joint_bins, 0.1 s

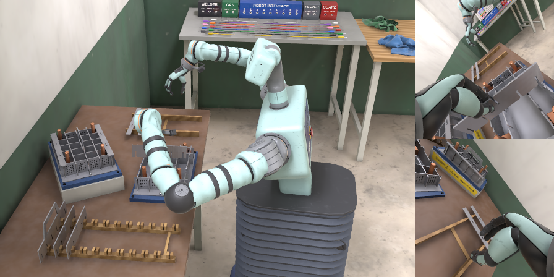R joints 55 86 -21 111 112 -86 42, 520 -312 170, 0 0 -100, 92 40 0, 31, tips 13 17 104, 18 61 105, 3 61 105. L joints 72 63 -33 110 126 -88 16, 485 122 165, -1 -9 -100, -32 95 -8, 0, tips 13 -33 105, 18 -44 106, 4 -46 105. Torso joints 179. Base. Camera 18 1536 1105, 17 -84 -52, -98 -20 0

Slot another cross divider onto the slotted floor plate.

128 128 128 128 128 128 128 99 128 128 128 128 128 128 128 128 128 133 112 125 121 128 122 125 0 128 128 128 128 128 128 128 128 128 128 128 128 128
